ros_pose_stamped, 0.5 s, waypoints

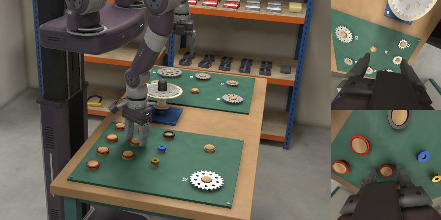R 259 -235 20, 0 0 -100, 90 -43 0, 57. L 264 211 197, 1 0 -100, -98 -20 -1, 88. Base. Camera 774 -1560 793, -27 86 -42, 95 32 4
right_pose: {position: {x: 0.2588, y: -0.2347, z: 0.0203}, orientation: {x: 0.845, y: 0.535, z: 0.000, w: 0.002}}
right_gripper: {position: 0.0568}
left_pose: {position: {x: 0.2641, y: 0.2115, z: 0.1969}, orientation: {x: -0.775, y: 0.632, z: -0.003, w: 0.003}}
left_gripper: {position: 0.0876}
base: {forward: 0.0000, left: 0.0000, turn_left: 0.000}

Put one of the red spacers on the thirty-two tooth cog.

right_pose: {position: {x: 0.2594, y: -0.2347, z: 0.0200}, orientation: {x: 0.845, y: 0.535, z: 0.001, w: 0.002}}
right_gripper: {position: 0.0298}
left_pose: {position: {x: 0.2636, y: 0.2115, z: 0.1969}, orientation: {x: -0.775, y: 0.632, z: -0.003, w: 0.003}}
base: {forward: -0.0001, left: -0.0001, turn_left: 0.000}
